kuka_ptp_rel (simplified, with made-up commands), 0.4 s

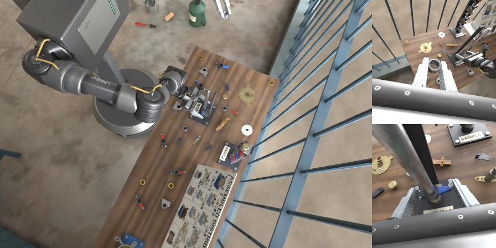R joints 85 -2 -125 92 -61 -55 8, 602 -43 833, 76 -1 -65, -2 -100 0, 72. L joints 129 65 -119 129 -41 -8 -61, 537 272 1134, 62 -44 -64, -58 -81 0, 22. Torso joints 743. Base. Camera 685 -430 2016, -11 23 -97, 91 42 0

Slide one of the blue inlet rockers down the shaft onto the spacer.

R: PTP_REL {A1 -1.16, A2 -0.07, A3 -0.73, A4 -1.51, A5 2.23, A6 -0.55, A7 -1.88}
R: GRIP(65.9)
L: PTP_REL {A1 -0.05, A2 -0.08, A3 0.00, A4 -0.17, A5 0.04, A6 0.09, A7 -0.05}
L: GRIP(0.0)
